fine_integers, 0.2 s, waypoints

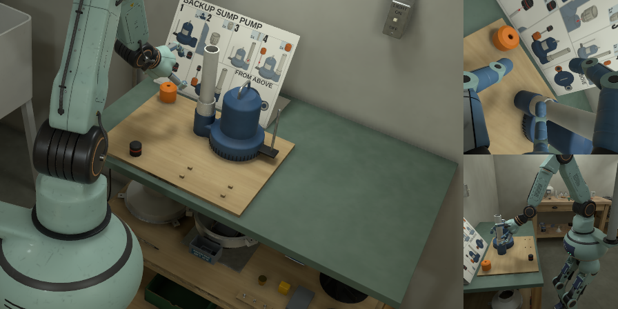R 558 -34 191, 74 -20 -64, 9 -91 40, 82, tips 0 -49 147, 43 25 147, -43 25 146. Base. Camera -870 -449 1157, 75 11 -65, 24 -96 11
55783,-3397,19093,25496,3517,11170,8237,0,-4893,14651,4269,2485,14664,-4261,2464,14623,0,0,0

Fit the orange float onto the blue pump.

57706,-2566,19108,26134,6727,9796,8153,0,-4893,14625,4259,2457,14657,-4222,2443,14621,-9,4,0
